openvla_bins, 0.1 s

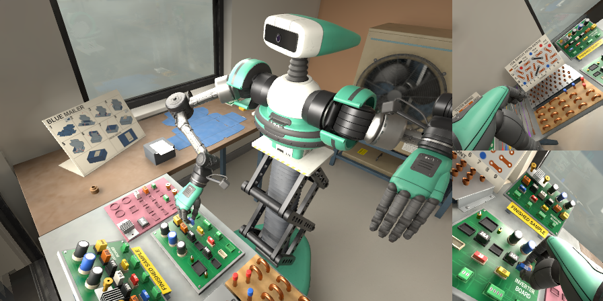R -124 243 899, 1 82 58, -72 41 -56, 0, tips 15 38 125, 16 58 125, 6 44 69, -10 41 61, -21 40 55. L 327 122 510, -1 82 58, 73 -39 56, 96, tips 15 12 123, 21 -106 124, 4 -106 125, -13 -107 122, -28 -104 102. Base. Camera 783, 0 -82 -57

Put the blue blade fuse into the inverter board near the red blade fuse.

143 136 118 128 128 128 0 128 128 128 128 128 128 128 128 128 128 128 128 128 128 128 128 128 128 128 128 128 255 128 128 128 128 128 128 128 128 128 128 128 128 128 128 128 128 128 128
